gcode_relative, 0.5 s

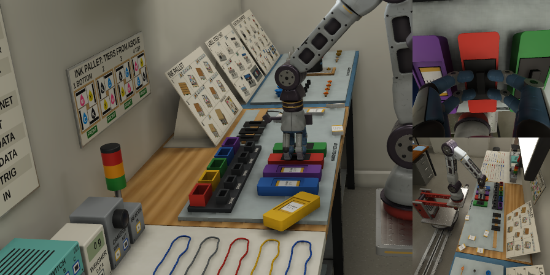R 645 -56 838, 0 0 -100, -2 -100 0, 21, tips 18 -19 130, 18 18 130, -18 18 130, -18 -18 130. Base. Camera 406 1586 1506, 28 -90 -33, -96 -26 -11

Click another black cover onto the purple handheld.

G91 G1 X4.5 Y-9.4 Z25.7 A0.0 B0.0 C0.0 S23.7
M100 (thumb) 0.0 -1.1 0.9
M100 (index) 0.0 0.9 1.1
M100 (middle) 0.0 1.4 0.9
M100 (ring) 0.0 -0.9 1.1
